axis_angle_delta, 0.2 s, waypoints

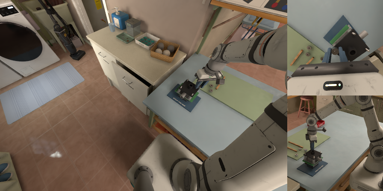R 480 214 128, 0 0 -100, -76 65 0, 24. Base. Camera -26 197 626, 38 37 -85, 69 -72 0

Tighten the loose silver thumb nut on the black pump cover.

position: 0.0 0.1 0.0; rotation: 0.00 0.00 -1.00 5.5; gripper: 3.9
base: 0.0 0.0 0.0
